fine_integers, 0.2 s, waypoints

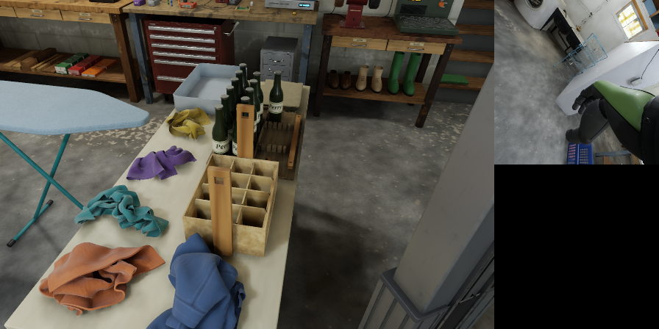R 650 -533 317, -5 -32 -95, 90 -42 10, 42, tips 15 18 124, 24 75 125, 6 75 125, -10 40 66. Base. Camera 130 -557 773, -74 28 -61, 35 94 1
65036,-53300,31664,24379,15201,-3068,4175,1500,1844,12441,2394,7528,12531,592,7510,12521,-976,4010,6587,0,0,0

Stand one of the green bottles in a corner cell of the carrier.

65046,-53415,31654,24382,15224,-3029,4186,1515,1862,12434,2392,7471,12530,589,7515,12517,-975,4024,6545,-45,0,19
